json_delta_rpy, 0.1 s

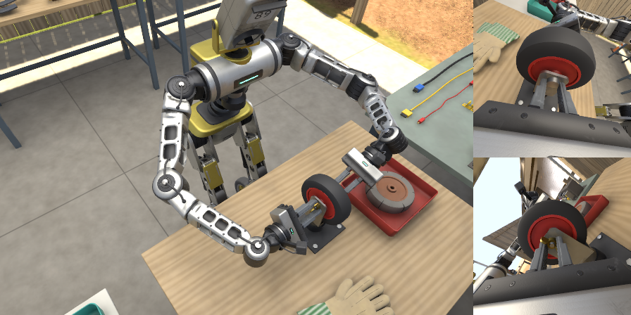R 548 -102 150, -3 100 0, 72 2 -70, 18. L 545 -10 150, -5 -83 -56, -99 -3 14, 23. Base. Camera 777 -563 918, -50 40 -77, 59 81 3

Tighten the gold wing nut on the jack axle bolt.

{"right": {"grip": 0.53}, "left": {"grip": 0.57}}
